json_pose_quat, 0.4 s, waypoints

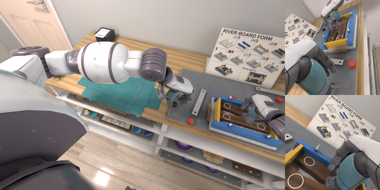R 658 -195 86, 25 5 -97, 94 22 25, 17, tips 22 40 153, 30 76 155, 6 77 154. L 481 100 146, 0 0 -100, -71 70 0, 33, tips 21 -32 153, 30 -85 155, 6 -85 154. Base. Camera 109 40 674, 49 32 -81, 55 -84 0
{"right": {"position": [0.658, -0.195, 0.086], "rotation": [0.083, 0.616, 0.777, 0.098], "gripper": 0.017, "thumb": [0.022, 0.040, 0.153], "index": [0.030, 0.076, 0.155], "middle": [0.006, 0.077, 0.154]}, "left": {"position": [0.481, 0.100, 0.146], "rotation": [0.002, -0.386, 0.922, 0.001], "gripper": 0.033, "thumb": [0.021, -0.032, 0.153], "index": [0.030, -0.085, 0.155], "middle": [0.006, -0.085, 0.154]}, "base": [0.000, 0.000, 0.000]}

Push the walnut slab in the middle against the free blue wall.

{"right": {"position": [0.666, -0.202, 0.076], "rotation": [0.093, 0.616, 0.773, 0.118], "gripper": 0.015, "thumb": [0.022, 0.041, 0.153], "index": [0.030, 0.075, 0.154], "middle": [0.005, 0.077, 0.154]}}
